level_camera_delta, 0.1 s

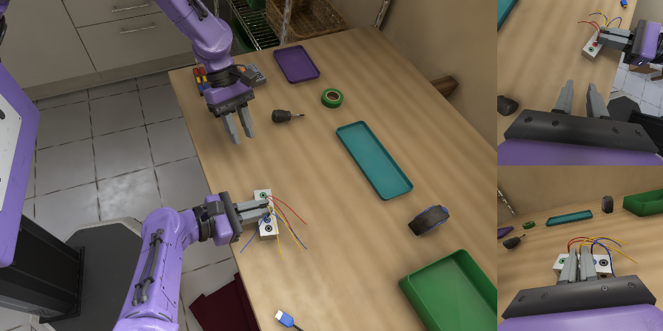R 50 625 283, 91 24 35, 36 -1 -93, 9. L 0 576 443, 30 80 -51, -84 -3 -54, 28. Camera 676, 2 85 53, 100 -3 0

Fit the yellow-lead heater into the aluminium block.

R478489492499500503501 L500500500
